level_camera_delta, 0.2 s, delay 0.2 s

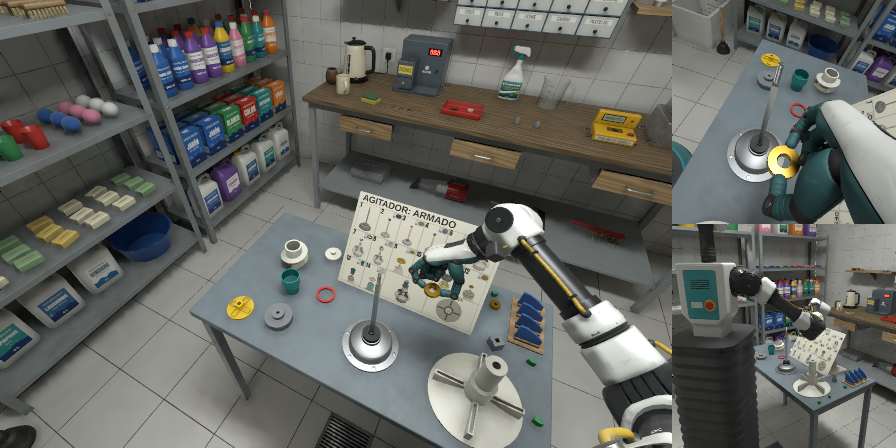R 205 582 420, -16 93 -32, -85 4 53, 18, tips 17 23 106, 17 68 107, 6 44 67, -10 41 60, -22 40 55. Base. Head -18 42. Camera 845, 0 67 74, 100 0 0

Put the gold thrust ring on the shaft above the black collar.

R426447533503544502485t500503500i500495498m500501497r500501498l500501497 B500500500
